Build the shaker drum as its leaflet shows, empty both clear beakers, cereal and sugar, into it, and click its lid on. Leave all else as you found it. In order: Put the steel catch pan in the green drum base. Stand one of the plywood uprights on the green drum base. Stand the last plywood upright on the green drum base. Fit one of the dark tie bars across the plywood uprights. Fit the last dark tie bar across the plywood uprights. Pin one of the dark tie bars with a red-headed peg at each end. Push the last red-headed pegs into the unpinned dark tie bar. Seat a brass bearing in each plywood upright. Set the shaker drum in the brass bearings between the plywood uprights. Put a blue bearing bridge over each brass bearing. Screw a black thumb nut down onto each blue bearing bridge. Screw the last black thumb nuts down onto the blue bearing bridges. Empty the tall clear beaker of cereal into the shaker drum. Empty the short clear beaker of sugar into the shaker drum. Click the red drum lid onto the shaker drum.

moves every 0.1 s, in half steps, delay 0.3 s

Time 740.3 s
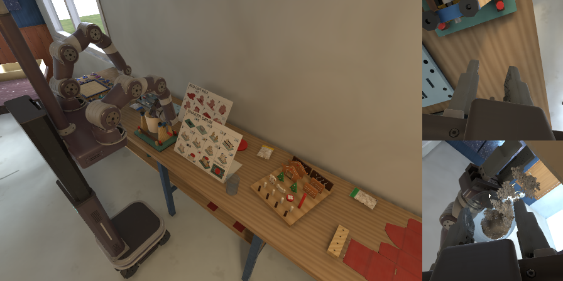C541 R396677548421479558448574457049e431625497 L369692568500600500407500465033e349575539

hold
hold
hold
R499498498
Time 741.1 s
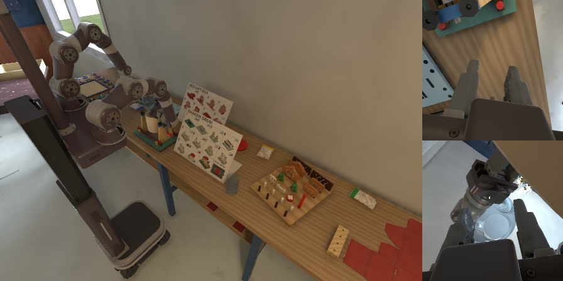C541 R397676549423474558444570456049e431627497 L369692568500600500407500465033e349575539

hold
hold
hold
hold
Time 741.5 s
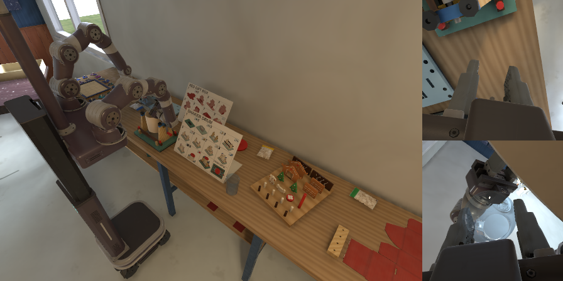C541 R396676549423474558444570456049e431627497 L369692568500600500407500465033e349575539

hold
hold
hold
hold
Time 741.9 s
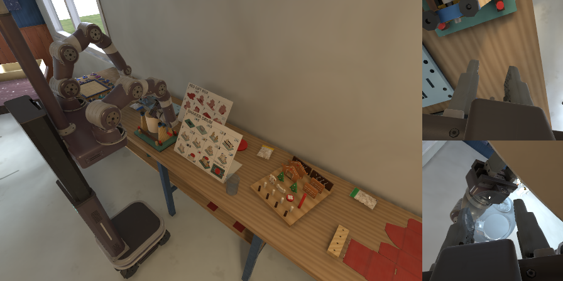C541 R396676549423474558444570456049e431627497 L369692568500600500407500465033e349575539

hold
hold
hold
hold
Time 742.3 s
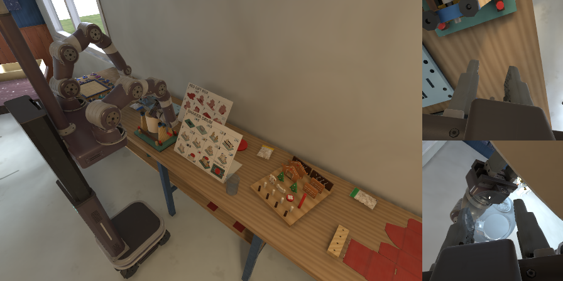C541 R396676549423474558444570456049e431627497 L369692568500600500406500465033e349575539

hold
hold
hold
hold
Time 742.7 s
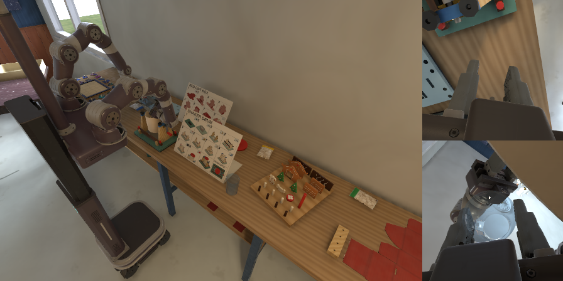C541 R396676549423474558444570456049e431627497 L369692568500600500406500465033e349575539

hold
hold
hold
hold
